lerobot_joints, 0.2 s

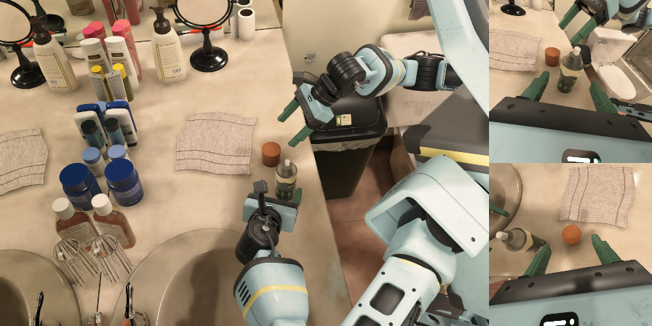R joints 94 3 -62 98 -130 79 17, 512 147 882, 30 56 -77, 88 -47 0, 78. L joints -39 77 53 130 -42 32 -71, 401 291 874, 45 -80 -40, -87 -50 2, 78. Torso joints 325. Camera 11 736 1744, 46 -40 -79, -68 -73 -3
{"right_j1.pos": 94.5, "right_j2.pos": 2.8, "right_j3.pos": -61.6, "right_j4.pos": 97.7, "right_j5.pos": -129.9, "right_j6.pos": 79.4, "right_j7.pos": 17.0, "right_grip.pos": 71, "left_j1.pos": -39.1, "left_j2.pos": 76.7, "left_j3.pos": 53.5, "left_j4.pos": 130.3, "left_j5.pos": -42.0, "left_j6.pos": 31.6, "left_j7.pos": -71.4, "left_grip.pos": 71, "t1.pos": 325.3}

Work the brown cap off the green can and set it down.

{"right_j1.pos": 95.4, "right_j2.pos": 3.0, "right_j3.pos": -60.9, "right_j4.pos": 98.4, "right_j5.pos": -128.9, "right_j6.pos": 80.7, "right_j7.pos": 17.4, "right_grip.pos": 71, "left_j1.pos": -39.0, "left_j2.pos": 75.3, "left_j3.pos": 55.5, "left_j4.pos": 130.6, "left_j5.pos": -42.7, "left_j6.pos": 33.8, "left_j7.pos": -69.6, "left_grip.pos": 71, "t1.pos": 325.2}
